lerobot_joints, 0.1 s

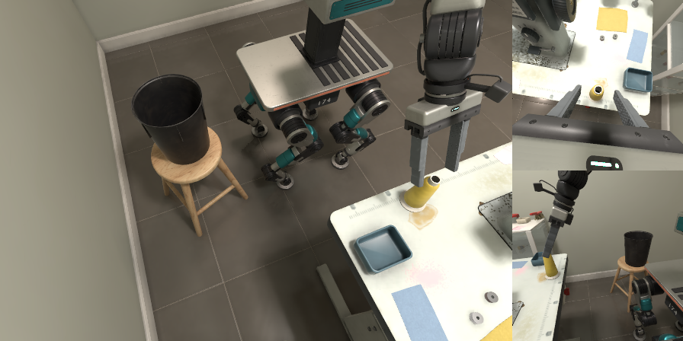R joints -94 49 -18 89 52 21 128, 94 685 886, -2 49 -87, 100 4 0, 79. Torso joints 206. Camera 539 835 1435, -15 -47 -87, -93 36 -3
{"j1.pos": -94.2, "j2.pos": 49.2, "j3.pos": -18.1, "j4.pos": 88.8, "j5.pos": 52.3, "j6.pos": 21.3, "j7.pos": 127.7, "grip.pos": 62, "t1.pos": 205.9}

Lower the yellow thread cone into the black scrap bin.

{"j1.pos": -93.8, "j2.pos": 50.7, "j3.pos": -17.7, "j4.pos": 87.3, "j5.pos": 52.6, "j6.pos": 21.1, "j7.pos": 127.6, "grip.pos": 62, "t1.pos": 205.8}
